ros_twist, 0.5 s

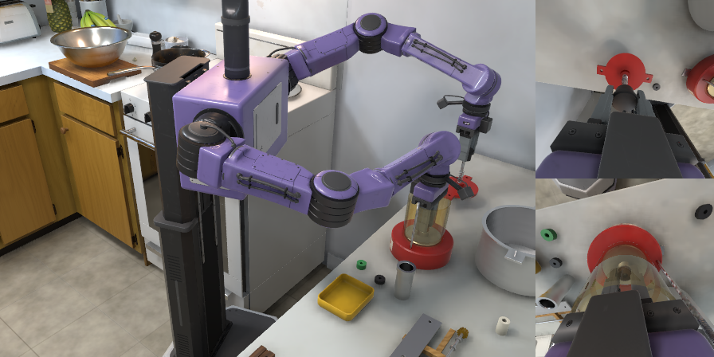R 536 19 908, 0 0 -100, 35 94 0, 23. L 611 293 983, 0 0 -100, -35 -94 0, 40. Base. Camera 528 -1101 1662, -29 81 -51, 94 34 0

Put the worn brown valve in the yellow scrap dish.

right_twist: {linear: {x: 0.000, y: 0.001, z: 0.105}, angular: {x: 0.00, y: 0.00, z: 0.00}}
right_gripper: {position: 0.000}
left_twist: {linear: {x: 0.000, y: 0.000, z: 0.000}, angular: {x: 0.00, y: 0.00, z: 0.00}}
left_gripper: {position: 0.030}
cmd_vel: {linear: {x: 0.000, y: 0.000}, angular: {z: 0.000}}
